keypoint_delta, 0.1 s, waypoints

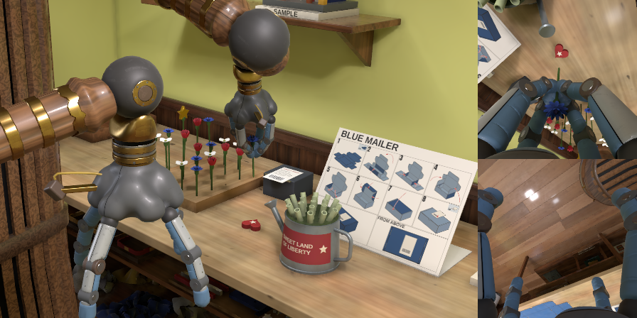R -138 489 855, 0 100 0, 49 0 87, 195, tips 0 -110 179, 109 0 179, 0 109 179, -109 0 179. L 48 562 1640, 7 97 25, -50 25 -83, 0, tips 0 10 178, 10 0 179, 0 -10 178, -10 0 179. Camera 816, 1 34 94, 100 -2 0

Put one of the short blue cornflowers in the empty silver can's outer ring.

R500500500500500500500500499 L502496473506498503503500494t500494497i490501495m499508496r510500495
